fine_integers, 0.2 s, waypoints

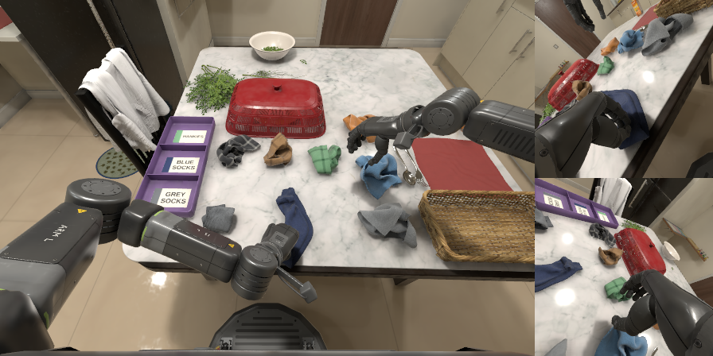R 502 -254 179, 0 1 -100, 77 64 1, 44, tips 15 18 124, 21 76 125, 4 77 125, -12 77 122, -27 79 109. L 299 -51 25, 11 -5 -99, -87 48 -12, 0, tips 16 -42 122, 21 -55 124, 4 -56 124, -13 -55 122, -28 -57 109. Base. Head 0 52. Camera 77 -2 644, 60 0 -80, 0 -100 0
50205,-25398,17926,-13321,-28449,-98,4366,1490,1776,12422,2091,7632,12531,386,7652,12530,-1238,7680,12166,-2747,7880,10932,29945,-5127,2457,-15557,26477,-1568,0,1571,-4165,12221,2104,-5484,12404,399,-5570,12426,-1251,-5487,12169,-2780,-5694,10935,0,0,0,8,9063

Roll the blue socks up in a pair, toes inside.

50210,-25396,17901,-13322,-28456,-83,4363,1501,1753,12423,2085,7559,12529,389,7660,12526,-1232,7615,12168,-2735,7815,10928,29992,-5203,2243,-16008,27258,709,0,1769,-6042,11412,2010,-4454,12041,399,-5068,12253,-1248,-5322,12179,-2765,-5494,10944,-18,20,1,-15,9043
